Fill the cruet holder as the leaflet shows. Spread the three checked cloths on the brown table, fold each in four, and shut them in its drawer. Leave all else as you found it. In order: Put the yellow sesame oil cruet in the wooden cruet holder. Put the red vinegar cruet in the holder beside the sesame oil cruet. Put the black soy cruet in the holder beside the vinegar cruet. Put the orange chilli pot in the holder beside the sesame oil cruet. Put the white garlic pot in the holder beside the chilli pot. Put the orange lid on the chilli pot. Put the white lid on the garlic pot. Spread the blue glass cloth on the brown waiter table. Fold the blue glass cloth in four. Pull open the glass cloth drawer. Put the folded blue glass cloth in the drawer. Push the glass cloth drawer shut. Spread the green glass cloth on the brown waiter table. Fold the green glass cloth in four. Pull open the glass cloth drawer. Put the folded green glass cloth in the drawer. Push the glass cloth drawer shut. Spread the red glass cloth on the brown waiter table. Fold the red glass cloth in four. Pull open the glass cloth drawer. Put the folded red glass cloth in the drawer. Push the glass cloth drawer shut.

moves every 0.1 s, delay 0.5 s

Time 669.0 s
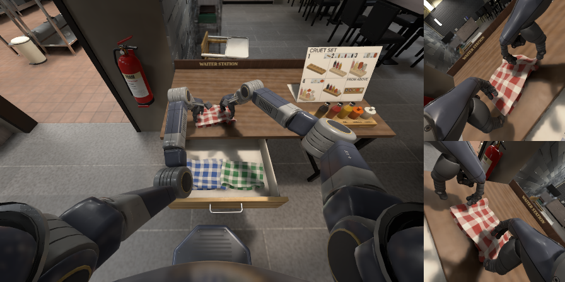C553 R517640403500600500448500585054t515512624i524581625m506582625r490540566l479539560e573580315 L479639396500600501470501405045t515483624i524423625m506423625r490460566l479461559e467609297 E500554

R499516500 L501515503
R498516499 L501517502
R499515499 L500517501
R500513499 L500515500
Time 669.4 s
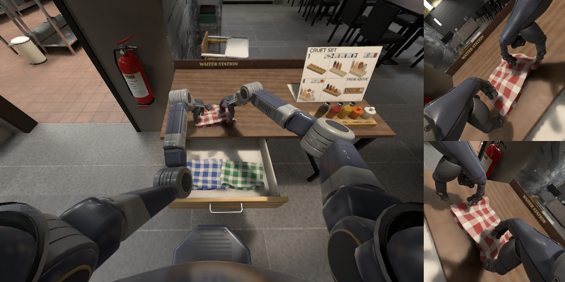C553 R517642403500600500448500585054t515512624i524581625m506582625r490540566l479539560e572580315 L479641396500600501470501405045t515483624i524423625m506423625r490460566l479461559e467609297 E500554

R499511498 L500512499
R499507498 L500508499
R500504498 L499505499
R500502499
